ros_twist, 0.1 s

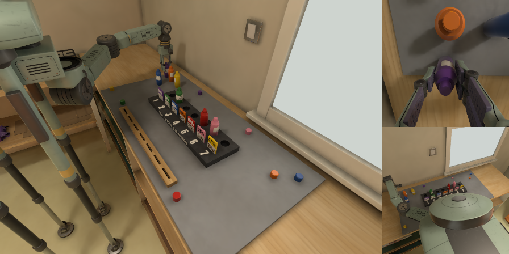R 798 360 79, 0 0 -100, -100 0 0, 33. Base. Camera 242 -784 606, 43 64 -64, 84 -54 2

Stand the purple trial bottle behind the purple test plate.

twist: {linear: {x: 0.000, y: 0.000, z: 0.050}, angular: {x: 0.00, y: 0.00, z: 0.00}}
gripper: {position: 0.028}
cmd_vel: {linear: {x: 0.000, y: 0.000}, angular: {z: 0.00}}
